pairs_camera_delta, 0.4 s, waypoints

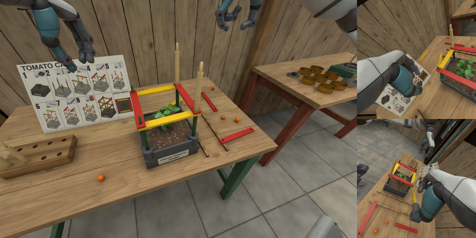R 181 -291 458, 0 73 68, -98 15 -16, 24, tips 24 28 133, 25 89 135, 9 55 92. L -268 -158 372, 2 73 69, -15 68 -72, 36, tips 21 -30 154, 33 -87 155, 9 -86 155. Base. Head -32 43. Camera 495, 0 -73 -68

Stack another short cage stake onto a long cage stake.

R: position x=+0 y=+0 z=+0 rotation rx=+0.0 ry=+0.0 rz=-0.1 grip=-1 thumb thumb_x=+0 thumb_y=-1 thumb_z=+0 index index_x=+0 index_y=+0 index_z=-1 middle middle_x=+0 middle_y=+0 middle_z=+0 | L: position x=-129 y=+82 z=+0 rotation rx=-1.2 ry=-0.6 rz=+0.7 thumb thumb_x=+1 thumb_y=+1 thumb_z=+0 middle middle_x=+0 middle_y=+0 middle_z=+0 | base forward=+0 left=+0 turn_left=+0.0 | head pan=+0.1 tilt=+0.0
